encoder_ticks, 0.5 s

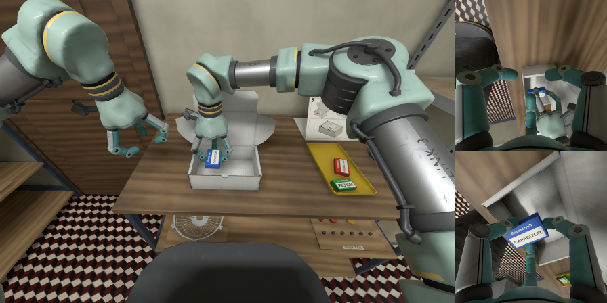R joints 112 2 -106 80 -94 96 -77, 500 51 109, 0 0 -100, 50 -87 0, 47, tips 0 -33 146, 26 15 145, -28 15 146. L joints 99 48 -66 117 -129 134 51, 446 215 200, 21 -9 -97, 86 49 14, 50, tips 0 33 134, 29 -16 134, -28 -17 134. Torso joints 249. Base. Head 1 42. Camera 110 3 472, 74 1 -67, 1 -100 0
3323,2076,836,2953,977,3137,1171,47,0,-33,146,26,15,145,-28,15,146,3179,2591,1298,3378,580,3568,2624,50,0,33,134,29,-16,134,-28,-17,134,249,0,0,2048,2055,2522

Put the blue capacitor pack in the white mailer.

3232,2076,804,2982,925,3051,1237,32,0,-22,142,23,10,144,-18,3,141,3178,2592,1298,3379,581,3568,2625,50,0,33,135,29,-16,134,-29,-17,134,249,0,0,2048,2055,2521
